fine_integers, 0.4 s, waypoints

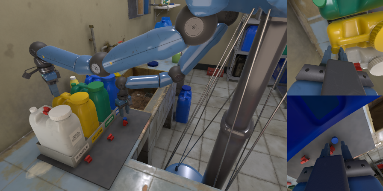R 476 65 386, 0 0 -100, -21 -98 0, 37. L 688 344 615, 0 0 -100, -97 24 0, 26. Base. Camera -90 670 1039, 48 -70 -53, -83 -56 -1
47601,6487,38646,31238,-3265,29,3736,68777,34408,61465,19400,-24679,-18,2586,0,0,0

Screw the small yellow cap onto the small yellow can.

47623,6514,38650,31233,-3263,22,3736,68884,34522,61463,8365,-30290,-57,0,-3,2,-1
